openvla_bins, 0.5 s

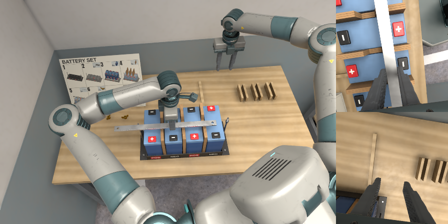R 274 -217 1110, 6 55 84, 100 -7 -3, 50. L 18 52 964, 6 56 83, 4 83 -56, 24. Base. Camera 1072, -6 -55 -84

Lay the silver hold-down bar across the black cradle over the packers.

129 128 128 128 128 128 99 175 114 152 128 128 128 0 128 128 128
